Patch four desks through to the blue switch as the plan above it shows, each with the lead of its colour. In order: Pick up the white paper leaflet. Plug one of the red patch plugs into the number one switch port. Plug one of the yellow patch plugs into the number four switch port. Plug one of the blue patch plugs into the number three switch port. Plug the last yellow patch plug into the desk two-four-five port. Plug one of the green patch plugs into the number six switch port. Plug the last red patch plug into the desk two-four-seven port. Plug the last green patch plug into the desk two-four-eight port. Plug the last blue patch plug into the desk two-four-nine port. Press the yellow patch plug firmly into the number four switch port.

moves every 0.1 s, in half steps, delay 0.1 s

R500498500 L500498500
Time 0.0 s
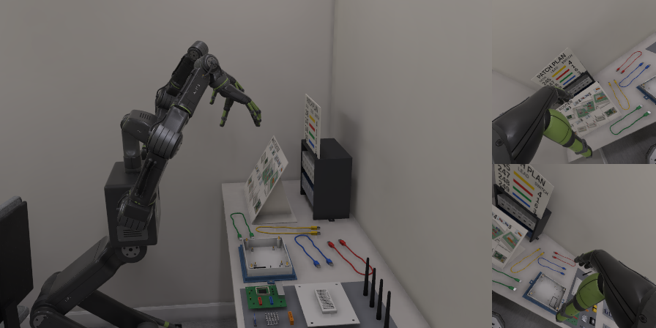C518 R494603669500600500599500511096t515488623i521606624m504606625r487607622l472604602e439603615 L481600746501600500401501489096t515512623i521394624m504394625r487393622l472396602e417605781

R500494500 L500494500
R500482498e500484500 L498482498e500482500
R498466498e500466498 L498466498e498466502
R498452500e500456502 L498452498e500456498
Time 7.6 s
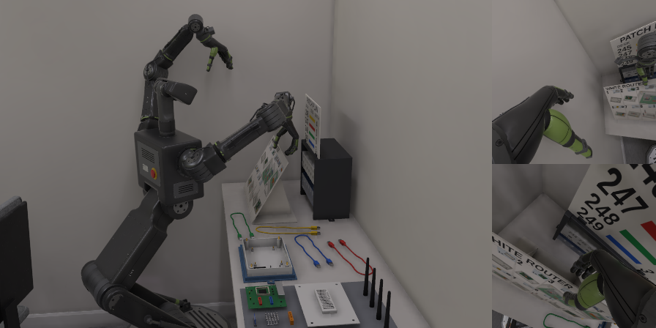C518 R536662783451587496587549508041t514519625i521575625m504575625r488576622l472578609e522608707 L471577823500600500418500443096t515512623i521394624m504394625r487393622l472396602e398582824

R490514500
hold
R498500498
hold
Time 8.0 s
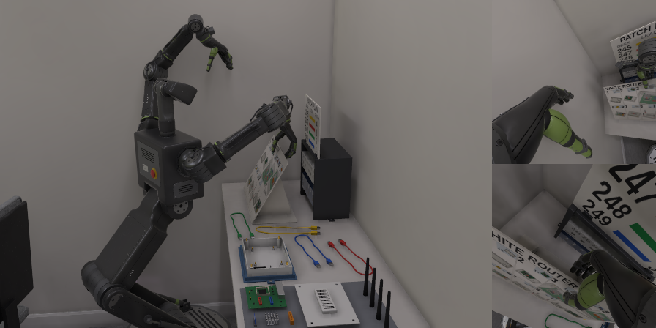C518 R535665784451587496587549508041t514519625i521575625m504575625r488576622l472578609e522608707 L471577823500600500418500443096t515512623i521394624m504394625r487393622l472396602e398582824

hold
Rt501506500i500495500m500495500r500495500l500496500
hold
Rt500506500i500495500m500495500r500495500l500496500
Rt500505500i500495500m500495500r500495500l500496500
Rt500505500i500495500m500495500r500495500l500495500
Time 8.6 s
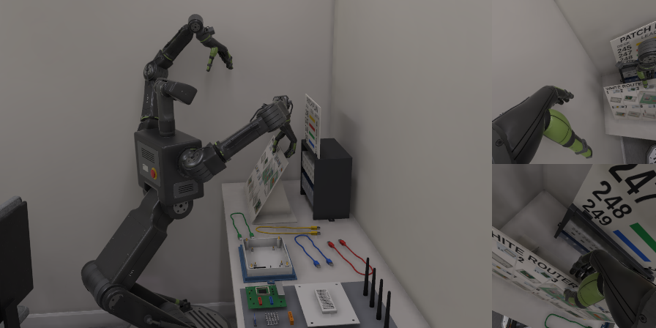C518 R535665783451587496587549508031t515524625i521570625m504571625r488571622l472574609e522608707 L471577823500600500418500443096t515512623i521394624m504394625r487393622l472396602e398582824

Rt500505500i500495500m500495500r500495500l500495500
Rt500505500i500495500m500495500r500495500l500495500
Rt500505500i500495500m500495500r500495500l500494500
Rt500505500i500495500m500495500r500494500l500494500
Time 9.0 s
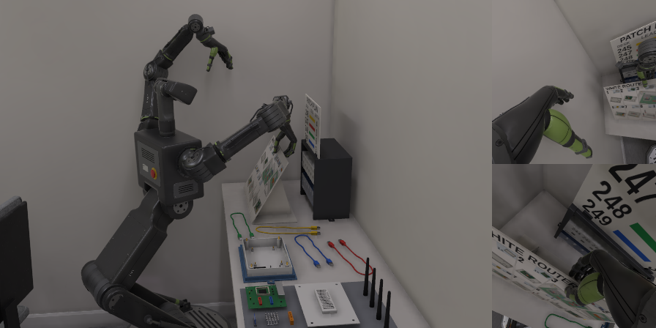C518 R535665783451587496587549508019t515530625i521564625m504564625r488564622l472568609e522608707 L471577823500600500418500443096t515512623i521394624m504394625r487393622l472396602e398582824

Rt500500499i500495500m500495500r500494500l500494500
Rt500499499i500494500m500495500r500494500l500494500
Ri500494500m500495500r500494500l501494500
Ri500494500m500495500r500494500l501494500
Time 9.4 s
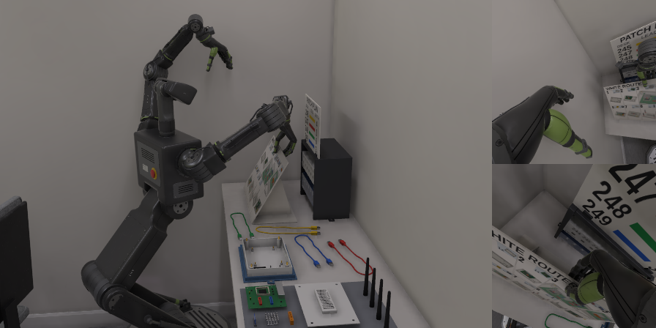C518 R535665784451587496587549508012t515531624i521558626m504558625r488557622l472560609e522608707 L471577823500600500418500443096t515512623i521394624m504394625r487393622l472396602e398582824

Ri500495500m500495500l500495500
Rt500503500i500498499m500500499r500495500l500495500
Rt501511497i500495497m500499498
Rt502523493i499488495m500495498r500496499l500496500
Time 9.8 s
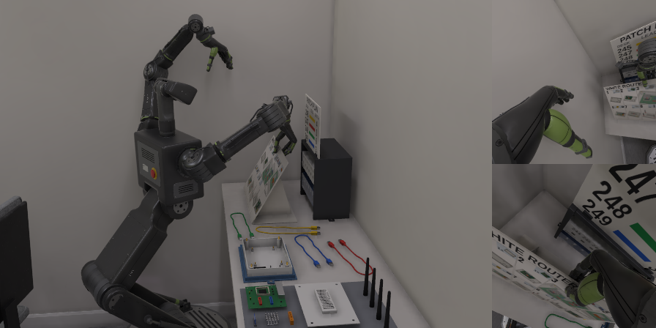C518 R535665784451587496587549508005t515531624i521550626m504553625r487550622l472552610e522608707 L471577823500600500418500443096t515512623i521394624m504394625r487393622l472396602e398582824

Rt503528488i499487493m500493497
Rt503525490r501494497
Ri497486493m501495498l501498499
Rt502525490
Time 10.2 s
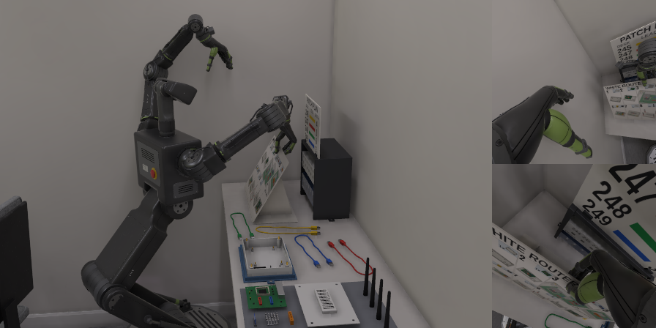C518 R535665783451587496587549508000t516536623i525548624m504549623r487549622l472549610e522608707 L471577823500600500418500443096t515512623i521394624m504394625r487393622l472396602e398582824

Rt502525489
Rm500496498
hold
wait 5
R493496497500500498500
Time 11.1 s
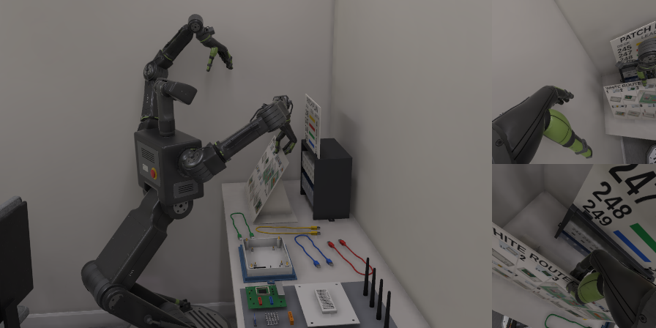C518 R535665784451587496587549508000t515536623i521549624m504549624r487549622l472549609e522608707 L471577823500600500418500443096t515512623i521394624m504394625r487393622l472396602e398582824

R487494496501500494500
R477488495500502490500
R471482494500502488500
R465478495500500486500
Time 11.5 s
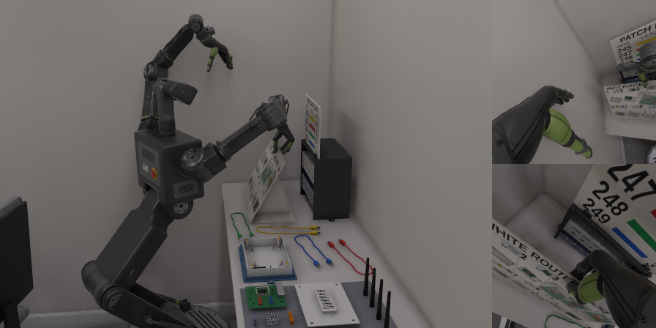C518 R532664783456590496589544508000t515537623i521549625m504549624r487549622l472549609e522606705 L471577823500600500418500443096t515512623i521394624m504394625r487393622l472396602e398582824

R463476495502500484500
R459476496502500484500
R459476496500500484500t502524490i499485493m500495497r502494497
R463466495500500486500e471466498
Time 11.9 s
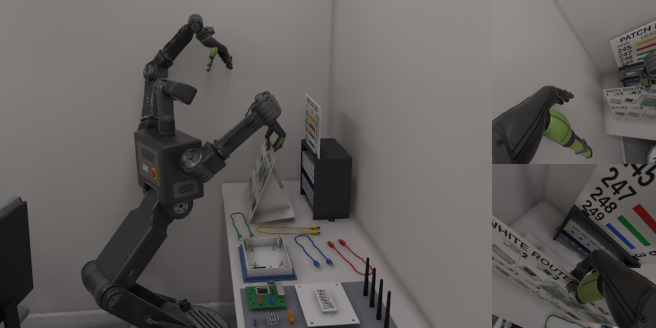C518 R524660782467594497594533509000t515537623i521549625m504549624r487548622l473548609e518601704 L471577823500600500418500443096t515512623i521394624m504394625r487393622l472396602e398582824

R469454495500500490500e471468496
R477440495t503523490r500496498e475474496
R483428496500500498500i501483492r500499499e477478497
R489422496e479480495
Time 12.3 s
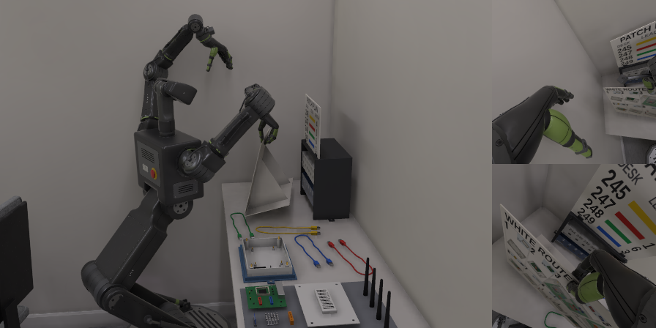C518 R518648782474596498596527509000t515537623i519551625m504549623r488545620l473548609e510593703 L471577823500600500418500443096t515512623i521394624m504394625r487393622l472396602e398582824

R492428487e482482491
R493442469500496502500e490486471
R498458446500494500500
R502474421500492500500
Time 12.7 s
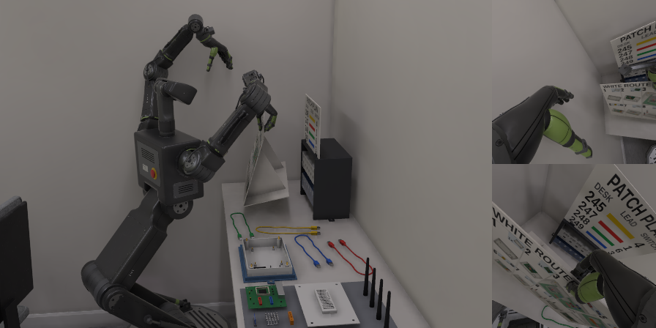C518 R517636776474596497596526511000t516537623i521550625m504549623r488547621l473548609e508590696 L471577823500600500418500443096t515512623i521394624m504394625r487393622l472396602e398582824

R504484404500490500500
R503490398498490502500
R503492400498490502500e504522404
R503492400500488500500t501523490r500499500e500526403
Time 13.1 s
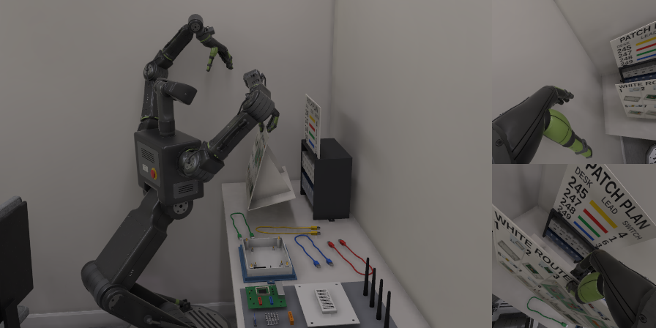C518 R518633754474596495595527518000t516537623i521550625m504549623r488547621l473548609e510593676 L471577823500600500418500443096t515512623i521394624m504394625r487393622l472396602e398582824

R501490401500488500500e498534405
R506490402498490500500e497542411
R510492403498490500500e498548419
R521494408498490500500e499554425
